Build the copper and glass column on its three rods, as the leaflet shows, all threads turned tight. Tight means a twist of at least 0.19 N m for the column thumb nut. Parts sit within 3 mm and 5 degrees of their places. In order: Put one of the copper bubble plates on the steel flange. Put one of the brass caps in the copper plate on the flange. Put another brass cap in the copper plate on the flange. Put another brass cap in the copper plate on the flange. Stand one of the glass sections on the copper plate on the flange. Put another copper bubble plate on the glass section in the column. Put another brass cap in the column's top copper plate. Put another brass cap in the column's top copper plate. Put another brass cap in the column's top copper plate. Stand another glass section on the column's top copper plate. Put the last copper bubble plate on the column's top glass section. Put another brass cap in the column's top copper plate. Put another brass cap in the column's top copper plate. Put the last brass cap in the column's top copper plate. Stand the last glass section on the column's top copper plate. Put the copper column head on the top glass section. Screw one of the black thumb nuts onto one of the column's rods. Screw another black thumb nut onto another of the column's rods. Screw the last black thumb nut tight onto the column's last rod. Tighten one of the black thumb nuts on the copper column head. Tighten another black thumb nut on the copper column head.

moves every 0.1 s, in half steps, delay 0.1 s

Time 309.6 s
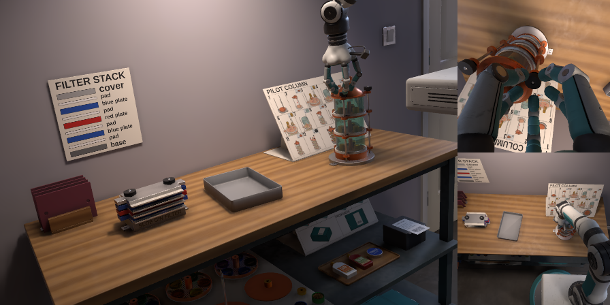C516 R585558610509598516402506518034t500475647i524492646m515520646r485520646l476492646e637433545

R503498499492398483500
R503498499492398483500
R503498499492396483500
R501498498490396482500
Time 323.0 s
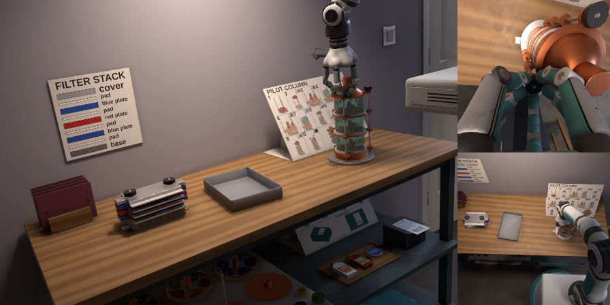C516 R585561610507599513598496480024t500481646i519493647m512515647r488517646l482495646e637433547

R503496499493396486500t500495500i505499500m502505500r497504500l495498500
R503498499493392486500t500494501i505499500r497504501l495497501
R503498499491392485500r497503501l496497501
R501498498492392483500l497498501
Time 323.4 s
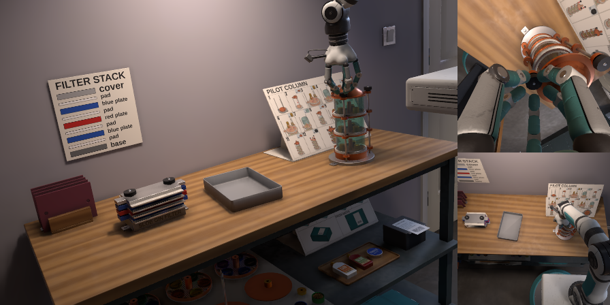C516 R585559610507599514586487550030t500477646i522493647m514519646r487519646l479494646e637433546

R501500498494392484500
R504500498494392484500
R506498499492394483500
R504496500492394483500
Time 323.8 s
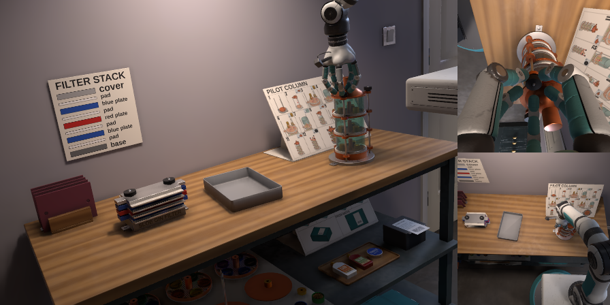C516 R585559610508599515521484596034t500475647i524492647m515520647r485520646l476492647e637433546

R502498501492392483500
R503498499492392483500
R503498499490394482500
R503498499490394482500
